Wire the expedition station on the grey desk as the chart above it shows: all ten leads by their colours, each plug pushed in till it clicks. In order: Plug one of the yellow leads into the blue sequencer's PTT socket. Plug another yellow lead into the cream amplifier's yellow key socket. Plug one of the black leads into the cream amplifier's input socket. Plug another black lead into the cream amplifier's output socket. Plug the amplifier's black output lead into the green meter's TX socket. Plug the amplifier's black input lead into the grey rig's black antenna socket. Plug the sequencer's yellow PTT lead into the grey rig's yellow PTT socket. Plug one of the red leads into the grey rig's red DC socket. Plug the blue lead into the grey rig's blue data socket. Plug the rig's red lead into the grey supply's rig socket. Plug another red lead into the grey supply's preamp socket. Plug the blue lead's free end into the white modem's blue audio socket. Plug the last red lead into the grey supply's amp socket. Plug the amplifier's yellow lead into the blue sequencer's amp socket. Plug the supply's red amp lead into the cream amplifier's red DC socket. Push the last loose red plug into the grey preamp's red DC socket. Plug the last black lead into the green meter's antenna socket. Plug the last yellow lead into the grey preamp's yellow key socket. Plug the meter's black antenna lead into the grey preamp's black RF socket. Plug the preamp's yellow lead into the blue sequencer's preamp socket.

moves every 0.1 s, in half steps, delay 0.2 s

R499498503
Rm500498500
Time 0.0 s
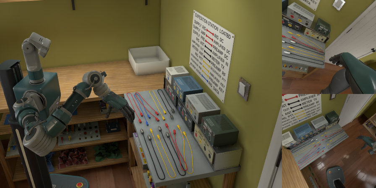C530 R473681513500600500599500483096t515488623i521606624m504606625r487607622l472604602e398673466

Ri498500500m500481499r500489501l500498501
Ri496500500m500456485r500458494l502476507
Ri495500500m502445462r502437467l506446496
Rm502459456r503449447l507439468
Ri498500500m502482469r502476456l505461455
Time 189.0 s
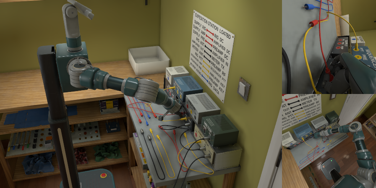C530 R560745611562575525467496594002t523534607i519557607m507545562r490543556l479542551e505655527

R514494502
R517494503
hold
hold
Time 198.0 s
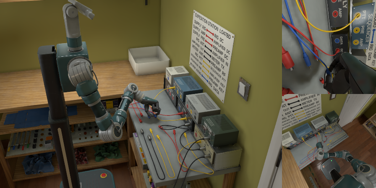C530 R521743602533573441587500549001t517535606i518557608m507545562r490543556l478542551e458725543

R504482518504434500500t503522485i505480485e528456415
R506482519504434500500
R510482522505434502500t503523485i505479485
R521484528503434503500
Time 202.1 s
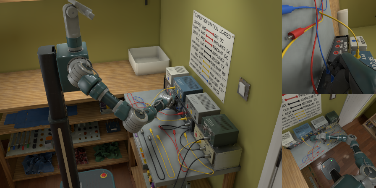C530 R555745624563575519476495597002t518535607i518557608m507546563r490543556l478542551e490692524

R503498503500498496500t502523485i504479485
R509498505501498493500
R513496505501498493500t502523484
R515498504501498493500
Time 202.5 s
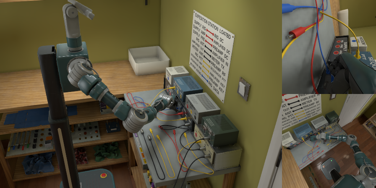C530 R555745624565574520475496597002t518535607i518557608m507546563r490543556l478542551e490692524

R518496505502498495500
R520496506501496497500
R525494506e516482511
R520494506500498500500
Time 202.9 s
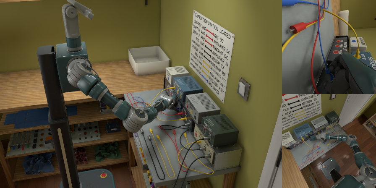C530 R557745625567571522473495596001t520535606i519557608m507546563r490543556l478542551e491692525

hold
hold
Rt501522486i504480486
R511498506t500511494i502489494
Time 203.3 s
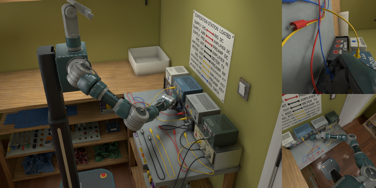C530 R557745625566572523472496596001t520535606i519557608m507546563r490543556l479542551e492690525

R504500505t499500500i500499500
R502500504500500500500t500499500i500501500
R499502503t500498500i500502500
R496500502t500498500i499503500
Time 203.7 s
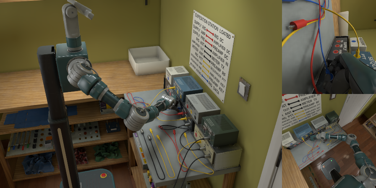C530 R558745625567571523472495596002t520534606i519557608m507546563r490543556l479542551e492690525

Rt500496500i499504500
R494492501t499494502i499506500m500499505r500499502l500499502
R486484498499502503500t499497500i500504500m500498506l501497504
R473474494496506506500t498499500i499504500m500498507r500498506l500498507
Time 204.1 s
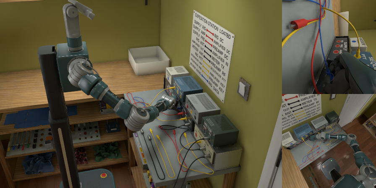C530 R558745625567571523471495596008t520531606i518561608m507546563r490543556l478542551e492690525

R462470493491512513500m500500506r500499504l500499506
R452474491486524522500m500500505r500497504l500500503
R448478491481534531500r500498503l500500502
R443482490478540534500r500499503
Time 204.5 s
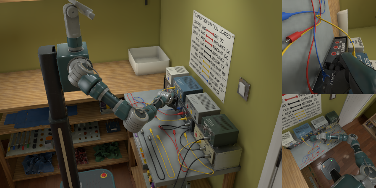C530 R551740623563576515478498598011t518528607i517565608m507544571r490541561l478539558e491690522

R443486490476546535500m500500501
R441488491480550529500
R440490494483554521500r500501501l501500501
R440494494487558510500
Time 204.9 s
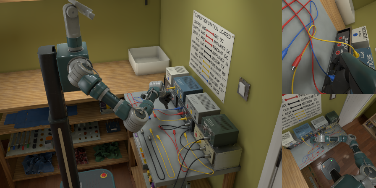C530 R539737619542590486509512599011t518528607i517566608m507543574r490539565l478539559e491692525

R442494498490560498500
R445498499491562491500
R450504501494564487500e492532552
R463512501497562484500
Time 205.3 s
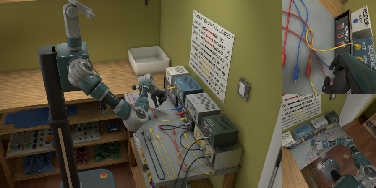C530 R526736617527589464550519585011t518528607i517566608m507543574r491540566l479539560e491697532

R475520503498558481500
R484530503499554478500
R489538505498550477500
R494540505498538481500
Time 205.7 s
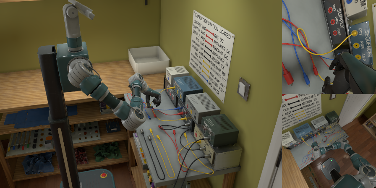C530 R519738616518586453584511553011t518528607i517566608m507543574r491540566l479539560e488704543

R497538503499524487500
R496530502499512494500
R498520501
R499510503499502498500
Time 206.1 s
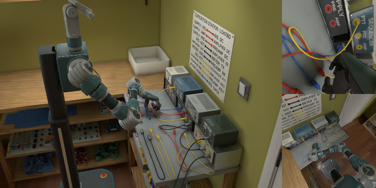C530 R519747617516584448595500530011t518528607i517566608m507543574r491540566l479539560e483710551

hold
R496500502
hold
R498500501501500502500
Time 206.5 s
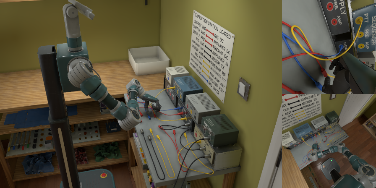C530 R519748617516584448596499528011t518528607i517566608m507543574r491540566l479539560e482711552

R500502500503500503500
R502504499509502505500
R504506498511504506500e501498487
R504508498512504508500
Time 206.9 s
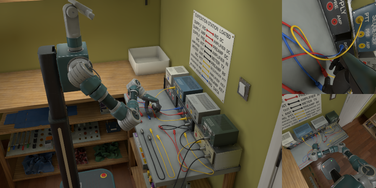C530 R519749617515585450596500528011t518528607i517566608m507543574r491540566l479539560e482711552

R504508498512504508500
R504508498512504508500
R504506498511504506500
R502508499511504504500
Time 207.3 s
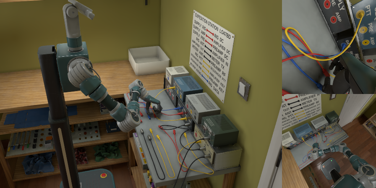C530 R520751616508590457597503525011t518528607i517566608m507543574r491540566l479539560e481712549

R500510500
R498510501
R498508501
R498506501
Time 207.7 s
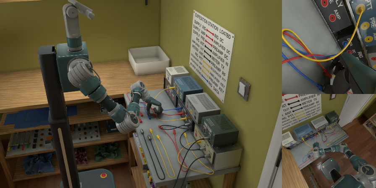C530 R520753616505593463597505524011t518528607i517566608m507543574r491540566l479539560e480713547

R498504501
hold
R498500501
hold
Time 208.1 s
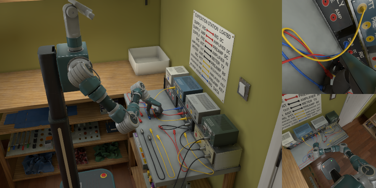C530 R520754616505593463597504524011t517529607i517566608m507543574r491540566l479539560e479713547

hold
hold
hold
hold
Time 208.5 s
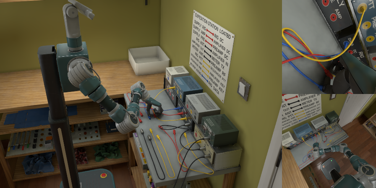C530 R521754616505593463597505524011t517528607i517566608m507543574r491540566l479539560e479713547

R496498502501500502500t500503500i500496500
R497498499t500505500i501495500
R500498489i501495500
R501500478498502501500i501495500
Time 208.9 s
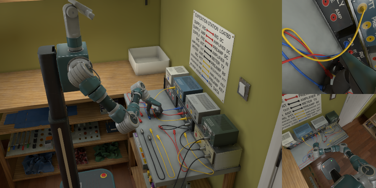C530 R520754616504593463597505524009t517530607i518564608m507543574r491540566l479539560e479713547

R503500468500504500500i500495500
R503500463500506500500t500501500i500495500
R498500461500508500500t500499499i500498499
R493500464499510498500t501505497i501494497m500500498r499500499l500500498
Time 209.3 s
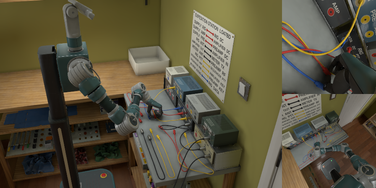C530 R521754610503593463597506522003t517533607i518558608m507543574r491540566l479539560e479713543

R491500469499510498500t501509496i502491495m500500497r500500497l500500497
R489498476498508501500t501510495i502491495r500500498l500500498
R492500488t500507496i501495496
R497500497t500500499i499502499m499500502r500500502l500500501
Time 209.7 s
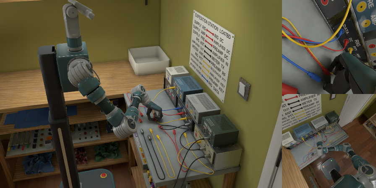C530 R520754603501593463599505515003t518533607i519557608m507544572r490540564l479539558e477713537

Rt500496500i499507500m499500503l500500502
Rt500495500i499508500
Rr500500501
hold
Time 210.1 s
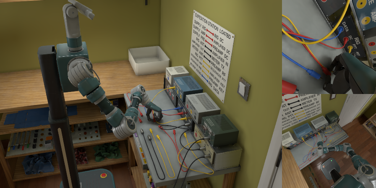C530 R519754602500593462599506514006t518531606i518561608m506543573r490540565l479539559e476713536

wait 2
Ri500499500
R498498501
R498492501
R498486501499500498500
R495482502491500495500
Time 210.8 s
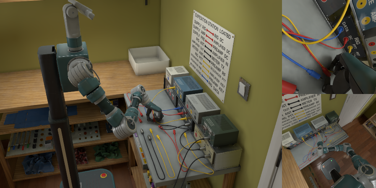C530 R519754602500593462599506514011t518528606i518566608m506543574r490540566l479539559e476713536

R491480504481500491500
R489484505475500489500
R489490505476500491500
R493494503486500493500e512494517
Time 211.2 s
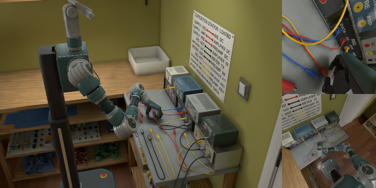C530 R519750602503590456599503513011t518528606i518565608m506543574r490540566l479539559e478712539

hold
hold
hold
R500502491491500500500t500503500i500498500
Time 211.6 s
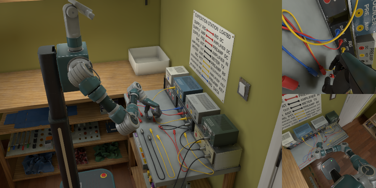C530 R518749602507584446599500513011t518528606i518565608m506543574r490540566l479539559e480712543

R503506481484500498500t500503499i500498499
R505508476481502497500t500502500i500498500
R506508473481502497500t500501499i500498499e487510499
R504510479484500498500t500504498i501495498m500500497r500501498l500500498e483514501
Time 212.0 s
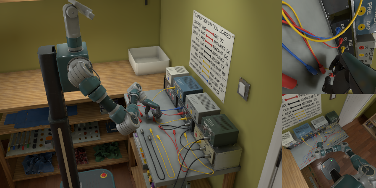C530 R518749600508581441599500513009t518530606i518564608m506543574r490540566l479539559e480711543

R500510489490500498500t500499500i500499500m500500501r499500500l501500500
R498510496t500503499i500496499m500500499r500500499l500500499
R497510499t500498501i500502501m500500502r500500502l500500501
R498506501t500499501i500501501r500500501
